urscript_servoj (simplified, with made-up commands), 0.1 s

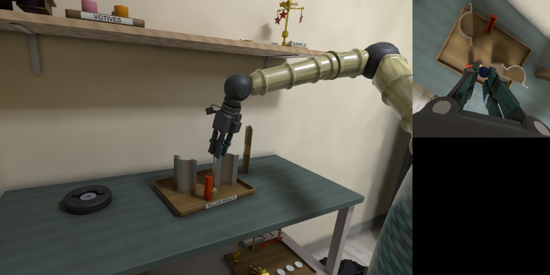R joints 139 51 47 119 101 67 60, 683 -249 191, 26 0 -96, -3 -100 -1, 19. Torso joints 632. Base. Camera 205 369 453, 63 -73 -27, -74 -67 5
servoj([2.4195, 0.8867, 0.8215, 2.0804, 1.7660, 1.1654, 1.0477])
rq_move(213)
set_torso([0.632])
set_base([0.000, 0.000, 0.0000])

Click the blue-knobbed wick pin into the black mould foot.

servoj([2.4246, 0.8870, 0.8240, 2.0780, 1.7723, 1.1707, 1.0435])
rq_move(234)
